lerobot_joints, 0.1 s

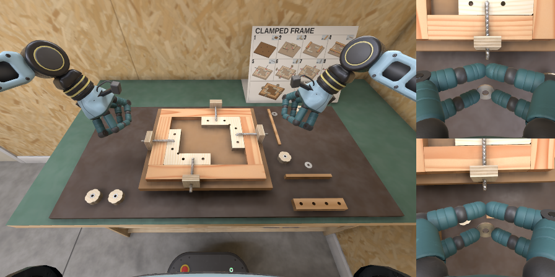R joints 94 63 -90 95 113 -79 31, 495 -237 147, 0 42 -91, 100 -1 0, 0, tips 19 -6 108, 19 7 108, -19 14 109, -19 -15 109. L joints 119 65 -121 102 123 -71 28, 469 238 149, 0 -42 -91, -100 0 0, 0, tips 19 6 108, 19 -7 108, -19 -14 109, -19 15 110. Torso joints 685. Base. Head 0 52. Camera 129 0 528, 61 0 -79, 0 -100 0
{"right_j1.pos": 93.7, "right_j2.pos": 63.0, "right_j3.pos": -90.4, "right_j4.pos": 95.1, "right_j5.pos": 113.1, "right_j6.pos": -79.2, "right_j7.pos": 31.0, "right_grip.pos": 0, "right_thumb_x.pos": 18.6, "right_thumb_y.pos": -6.2, "right_thumb_z.pos": 108.5, "right_index_x.pos": 18.6, "right_index_y.pos": 7.0, "right_index_z.pos": 108.4, "right_middle_x.pos": -18.6, "right_middle_y.pos": 14.4, "right_middle_z.pos": 109.5, "right_ring_x.pos": -18.6, "right_ring_y.pos": -14.6, "right_ring_z.pos": 109.5, "left_j1.pos": 119.2, "left_j2.pos": 64.8, "left_j3.pos": -120.9, "left_j4.pos": 101.8, "left_j5.pos": 123.0, "left_j6.pos": -70.7, "left_j7.pos": 27.9, "left_grip.pos": 0, "left_thumb_x.pos": 18.6, "left_thumb_y.pos": 6.5, "left_thumb_z.pos": 108.3, "left_index_x.pos": 18.6, "left_index_y.pos": -6.7, "left_index_z.pos": 108.4, "left_middle_x.pos": -18.6, "left_middle_y.pos": -14.4, "left_middle_z.pos": 109.4, "left_ring_x.pos": -18.6, "left_ring_y.pos": 14.5, "left_ring_z.pos": 109.5, "t1.pos": 685.1, "forward.pos": 0.0, "left.pos": 0.0, "turn_left.pos": 0.0, "pan.pos": 0.0, "tilt.pos": 52.0}

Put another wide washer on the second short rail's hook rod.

{"right_j1.pos": 92.1, "right_j2.pos": 64.1, "right_j3.pos": -89.7, "right_j4.pos": 94.7, "right_j5.pos": 115.5, "right_j6.pos": -77.6, "right_j7.pos": 28.8, "right_grip.pos": 0, "right_thumb_x.pos": 18.6, "right_thumb_y.pos": -5.2, "right_thumb_z.pos": 108.4, "right_index_x.pos": 18.6, "right_index_y.pos": 4.8, "right_index_z.pos": 107.2, "right_middle_x.pos": -18.6, "right_middle_y.pos": 10.4, "right_middle_z.pos": 107.1, "right_ring_x.pos": -18.6, "right_ring_y.pos": -10.6, "right_ring_z.pos": 107.2, "left_j1.pos": 117.6, "left_j2.pos": 66.1, "left_j3.pos": -120.3, "left_j4.pos": 101.2, "left_j5.pos": 125.4, "left_j6.pos": -69.6, "left_j7.pos": 25.2, "left_grip.pos": 0, "left_thumb_x.pos": 18.6, "left_thumb_y.pos": 5.5, "left_thumb_z.pos": 107.6, "left_index_x.pos": 18.6, "left_index_y.pos": -5.2, "left_index_z.pos": 107.4, "left_middle_x.pos": -18.6, "left_middle_y.pos": -10.5, "left_middle_z.pos": 107.1, "left_ring_x.pos": -18.6, "left_ring_y.pos": 10.5, "left_ring_z.pos": 107.3, "t1.pos": 685.1, "forward.pos": 0.0, "left.pos": 0.2, "turn_left.pos": 0.0, "pan.pos": 0.0, "tilt.pos": 52.0}
